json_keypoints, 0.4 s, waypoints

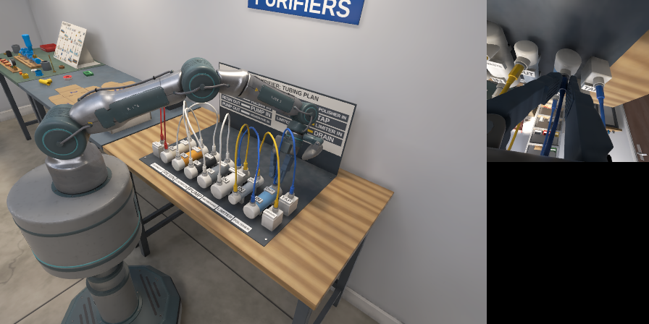R 616 -274 89, -49 -18 -85, 30 -95 4, 12. Base. Camera 56 -876 727, 46 68 -57, 84 -54 4
{"arm": {"points": [673.9, -252.1, 192.0, 610.8, -259.0, 88.9, 620.3, -289.3, 90.1]}, "base": [0.0, 0.0, 0.000]}

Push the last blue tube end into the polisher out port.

{"arm": {"points": [666.8, -253.9, 177.8, 611.0, -263.5, 71.5, 616.7, -282.7, 72.1]}}
